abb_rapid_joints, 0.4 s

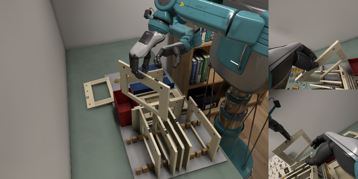R joints 51 30 -80 127 -21 -68 156, 451 34 273, 44 87 -22, 89 -45 0, 45, tips 15 17 124, 24 77 125, 7 77 125. L joints 107 24 -91 80 64 -92 82, 598 161 355, 0 0 -100, -88 -48 0, 3, tips 15 -38 124, 23 -56 125, 6 -56 126. Torso joints 398. Base. Camera 756 698 748, -18 -75 -64, -96 28 -5
T_ROB_R: MoveAbsJ [51.2,30.2,-80.3,127.5,-21.5,-67.9,156.2], vmax, fine, tool0;
T_ROB_R: g_MoveTo 44.9;
T_ROB_R: Set_thumb [15.0,16.9,124.4];
T_ROB_R: Set_index [24.0,76.5,125.2];
T_ROB_R: Set_middle [6.7,76.9,125.3];
T_ROB_L: MoveAbsJ [107.1,24.5,-91.3,80.5,64.3,-91.9,82.5], vmax, fine, tool0;
T_ROB_L: g_MoveTo 2.7;
T_ROB_L: Set_thumb [14.9,-38.0,124.4];
T_ROB_L: Set_index [23.0,-55.8,125.1];
T_ROB_L: Set_middle [6.2,-55.6,125.7];
Set_torso [398.3];
Set_base [0.0,0.0,0.0];

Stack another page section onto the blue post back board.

T_ROB_R: MoveAbsJ [36.4,12.3,-74.6,112.0,-45.6,-66.5,161.1], vmax, fine, tool0;
T_ROB_R: g_MoveTo 45.0;
T_ROB_R: Set_thumb [15.2,17.2,124.4];
T_ROB_R: Set_index [23.9,76.1,125.2];
T_ROB_R: Set_middle [6.6,76.4,125.3];
T_ROB_L: MoveAbsJ [107.1,12.8,-91.8,72.9,65.8,-103.7,100.1], vmax, fine, tool0;
T_ROB_L: g_MoveTo 0.0;
T_ROB_L: Set_thumb [17.0,-55.9,117.6];
T_ROB_L: Set_index [21.6,-47.3,122.1];
T_ROB_L: Set_middle [5.5,-47.3,121.7];
